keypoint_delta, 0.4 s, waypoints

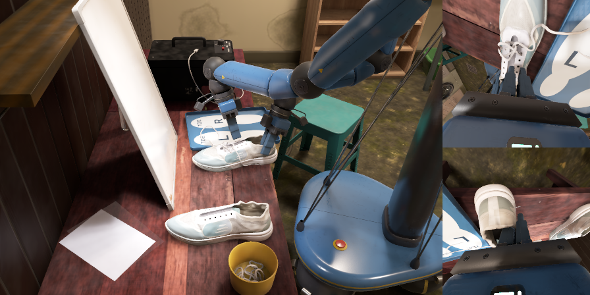R 149 768 1018, -34 89 -30, 34 -19 -92, 9. L 55 730 1054, 31 92 -26, -11 30 95, 10. Base. Camera 825, 1 60 80, 100 -1 0

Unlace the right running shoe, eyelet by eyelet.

R500503500504499492499502508 L478519498506496492504498501 B500501500
